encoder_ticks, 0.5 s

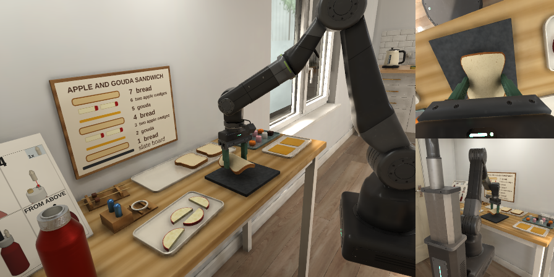R joints -8 31 91 1 59 37, 522 3 908, -1 1 -100, 49 87 0, 71. Torso joints 390. Base. Camera 247 775 1294, 42 -85 -34, -91 -42 -7
1954,2402,3080,2054,2715,2471,71,390,0,0,2048

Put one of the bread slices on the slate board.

1960,2400,3146,2055,2655,2373,71,390,0,0,2048
